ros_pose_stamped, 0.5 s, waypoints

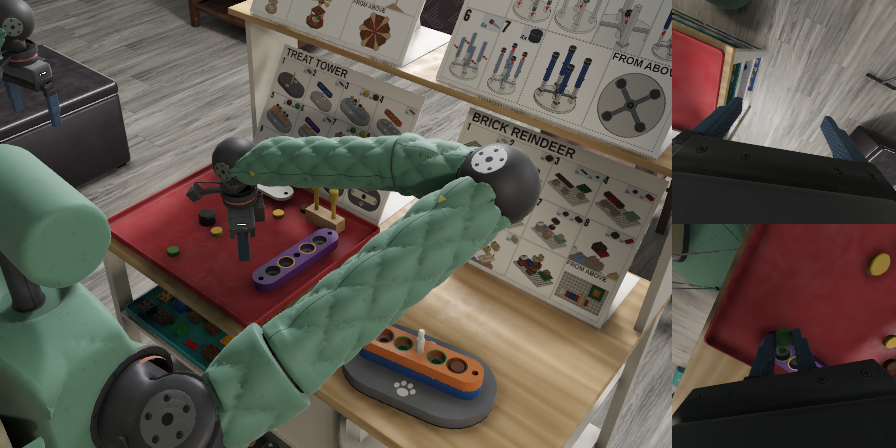R 519 10 76, 0 0 -100, 77 64 0, 24. L 517 551 226, 0 0 -100, 0 100 0, 110. Camera -339 -710 989, 68 40 -61, 52 -86 1
right_pose: {position: {x: 0.5194, y: 0.0101, z: 0.0764}, orientation: {x: -0.423, y: -0.906, z: -0.002, w: 0.001}}
right_gripper: {position: 0.0244}
left_pose: {position: {x: 0.5169, y: 0.5510, z: 0.2265}, orientation: {x: 0.000, y: -1.000, z: 0.000, w: 0.001}}
left_gripper: {position: 0.1100}

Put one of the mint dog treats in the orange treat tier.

right_pose: {position: {x: 0.4963, y: -0.1818, z: 0.1239}, orientation: {x: -0.427, y: -0.904, z: 0.001, w: -0.002}}
right_gripper: {position: 0.0184}
left_pose: {position: {x: 0.5165, y: 0.5516, z: 0.2265}, orientation: {x: 0.000, y: -1.000, z: -0.001, w: 0.001}}
